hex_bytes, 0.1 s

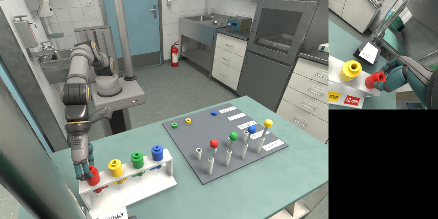R -229 428 315, 0 100 0, 8 0 -100, 24, tips 13 20 105, 18 56 106, 4 57 106. Base. Camera 595, -2 58 82, 100 3 0

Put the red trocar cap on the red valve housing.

8007FA7C07FC81280EA847FF7F280180281E8027FF818802800800800
